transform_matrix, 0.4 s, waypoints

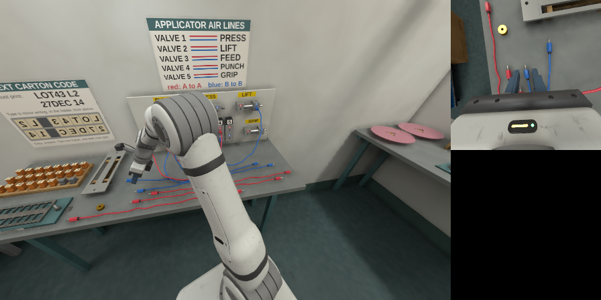R 599 235 94, 17 46 -87, 93 -36 -1, 26. Base. Head -29 37. Camera 0 108 601, 70 -39 -60, -49 -87 0
matrix: 0.316 0.934 0.168 0.599 0.810 -0.358 0.465 0.235 0.494 -0.010 -0.869 0.094; gripper: 0.026
base: 0.000 0.000 0.000
head: -0.508 0.645

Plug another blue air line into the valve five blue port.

matrix: 0.223 0.968 0.113 0.598 0.840 -0.250 0.481 0.235 0.494 -0.013 -0.869 0.018
